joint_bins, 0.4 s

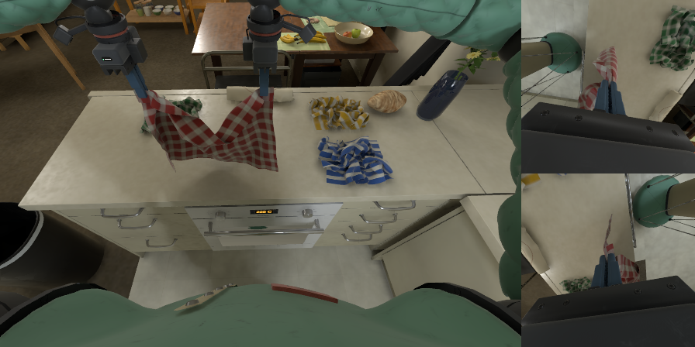R joints 94 33 -83 121 -83 96 -1, 598 -7 1272, 0 0 -100, -100 0 0, 2. L joints 105 65 -95 128 100 -93 -27, 592 291 1270, 0 0 -100, 100 0 0, 3. Torso joints 832. Base. Head 0 55. Camera 130 2 1583, 57 0 -82, 0 -100 0

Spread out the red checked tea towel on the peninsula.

137 148 138 130 142 138 113 0 140 107 133 122 144 123 144 0 128 128 128 128 128 128
